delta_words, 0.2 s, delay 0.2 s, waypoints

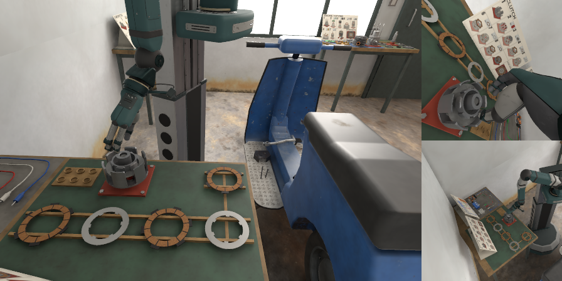R -231 360 525, -32 95 2, -18 -5 -98, 49, tips 15 15 124, 21 78 125, 4 79 126. Base. Camera 499, 2 55 83, 100 -3 0

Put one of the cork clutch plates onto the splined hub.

R down 1 ccw 1 open 3t500494501i499508501m500489495 B500500500
